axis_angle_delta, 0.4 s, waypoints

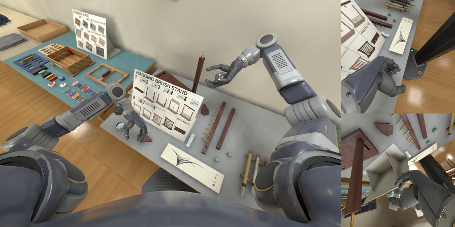R 557 -185 307, 16 98 -13, -59 -1 -81, 35, tips 15 21 125, 24 71 125, 6 72 125, -10 40 66, -21 39 60. L 304 179 139, -57 31 -76, -6 91 41, 43, tips 15 -18 124, 21 -76 125, 4 -76 125, -13 -77 122, -28 -79 109. Base. Head 0 57. Camera 104 0 674, 54 0 -84, 0 -100 0

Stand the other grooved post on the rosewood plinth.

right position: -0.8 2.4 2.5; rotation: -0.39 -0.59 0.71 21.0; gripper: 3.5; thumb: 0.0 0.0 -0.1; index: 0.0 0.0 0.0; middle: 0.0 0.0 0.0; ring: 0.0 0.0 -0.1; little: 0.0 0.0 0.0
left position: 0.0 0.0 0.0; rotation: -0.87 -0.49 -0.05 0.1; gripper: 4.3; thumb: 0.0 0.0 0.0; ring: 0.0 0.0 0.0; little: 0.0 0.0 0.0
base: 0.0 0.0 0.0
head: 0.0 -0.1
